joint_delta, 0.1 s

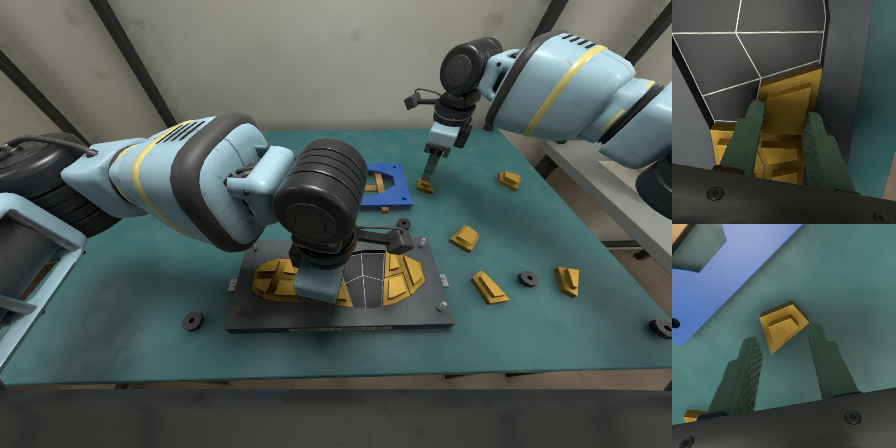R joints 127 29 -94 66 95 -91 -24, 640 -221 53, -1 0 -100, 88 -47 -1, 37. L joints 118 16 -83 121 91 -97 1, 355 11 43, 0 0 -100, -97 23 0, 31. Torso joints 345. Base. Head 0 52. Camera 211 0 388, 62 0 -78, 0 -100 0

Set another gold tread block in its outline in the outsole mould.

R498500500500499502500500 L500500500501500500502515 B500500500
